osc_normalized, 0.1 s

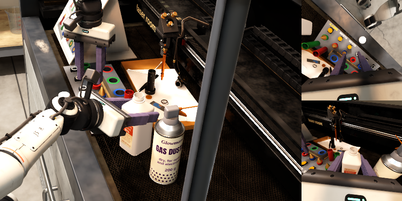R 569 63 106, 64 67 -37, 72 -69 0, 60. L 413 246 74, 1 1 -100, -95 30 -1, 46. Base. Camera 559 -793 726, 2 82 -57, 100 3 8

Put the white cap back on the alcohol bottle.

[0.000, 0.000, 0.000, 0.000, 0.000, 0.000, 0.25, -0.101, -0.041, -0.028, 0.000, 0.000, 0.000, 0.28, 0.000, 0.000, 0.000]
